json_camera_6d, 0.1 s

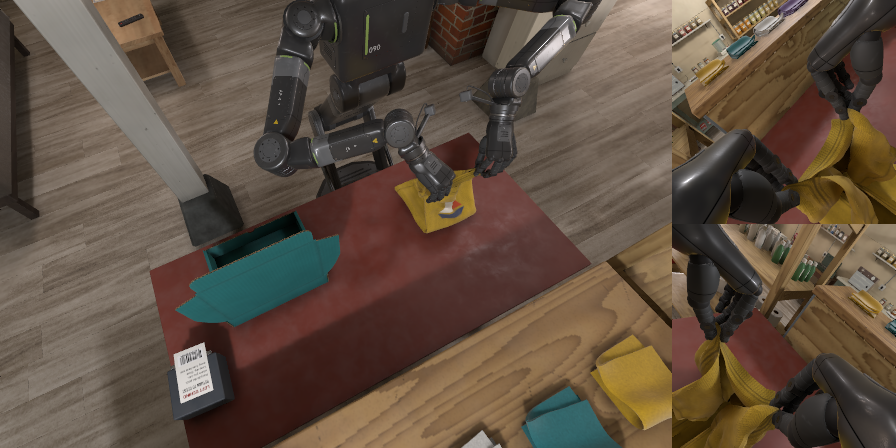R 266 -90 896, 18 43 88, 77 50 -40, 0, tips 14 41 123, 23 52 126, 6 46 124, -12 47 121, -28 49 110. L 389 -145 919, -7 55 83, -2 -84 55, 1, tips 16 -36 125, 22 -51 126, 2 -51 125, -12 -47 122, -28 -48 110. Base. Camera 932, -5 -48 -88
{"right": {"position": [0.266, -0.090, 0.896], "rotation": [0.617, -0.749, 0.241, 0.766, 0.503, -0.400], "gripper": 0.000, "thumb": [0.014, 0.041, 0.123], "index": [0.023, 0.052, 0.126], "middle": [0.006, 0.046, 0.124], "ring": [-0.012, 0.047, 0.121], "little": [-0.028, 0.049, 0.110]}, "left": {"position": [0.389, -0.145, 0.919], "rotation": [-0.997, -0.019, -0.074, -0.025, -0.837, 0.546], "gripper": 0.001, "thumb": [0.016, -0.036, 0.125], "index": [0.022, -0.051, 0.126], "middle": [0.002, -0.051, 0.125], "ring": [-0.012, -0.047, 0.122], "little": [-0.028, -0.048, 0.110]}, "base": [0.000, 0.000, 0.000]}

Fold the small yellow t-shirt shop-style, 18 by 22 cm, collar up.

{"right": {"position": [0.253, -0.108, 0.921], "rotation": [0.619, -0.750, 0.234, 0.769, 0.517, -0.376], "gripper": 0.000, "thumb": [0.019, 0.073, 0.106], "index": [0.018, 0.029, 0.115], "middle": [0.005, 0.040, 0.121], "ring": [-0.012, 0.047, 0.121], "little": [-0.028, 0.050, 0.110]}, "left": {"position": [0.377, -0.162, 0.943], "rotation": [-0.997, -0.016, -0.075, -0.026, -0.853, 0.522], "gripper": 0.000, "thumb": [0.020, -0.075, 0.106], "index": [0.018, -0.030, 0.116], "middle": [0.004, -0.041, 0.120], "ring": [-0.012, -0.047, 0.122], "little": [-0.028, -0.049, 0.109]}, "base": [0.000, 0.000, 0.000]}
